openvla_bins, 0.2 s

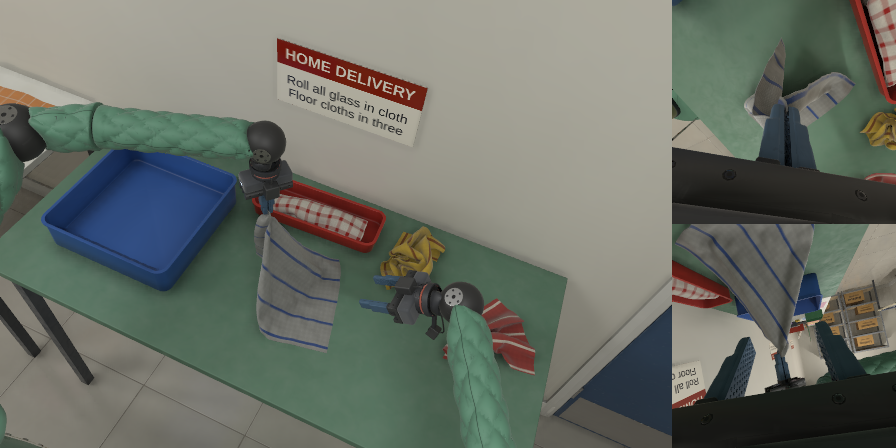R 81 149 1213, -80 -4 59, -47 66 -59, 61. L -162 -38 1292, -8 62 78, 91 -28 31, 2. Camera 2140, 8 -62 -78

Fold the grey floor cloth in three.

128 128 128 128 128 128 141 131 121 102 131 115 112 7
